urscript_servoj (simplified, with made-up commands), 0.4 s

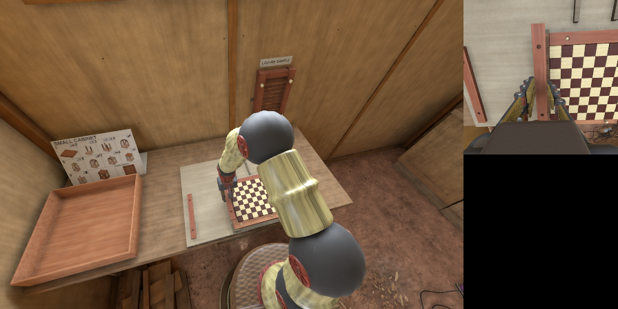R joints -15 12 45 99 1 24 10, 480 123 81, 0 1 -100, 8 -100 -1, 26. Torso joints 303. Base. Camera 52 179 969, 62 -11 -77, -18 -98 0
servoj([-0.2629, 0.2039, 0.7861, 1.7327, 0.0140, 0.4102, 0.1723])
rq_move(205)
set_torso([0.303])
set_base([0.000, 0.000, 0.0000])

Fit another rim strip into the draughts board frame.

servoj([-0.2488, 0.2066, 0.8044, 1.7468, 0.0010, 0.3797, 0.1699])
rq_move(222)
set_base([0.000, 0.000, -0.0002])
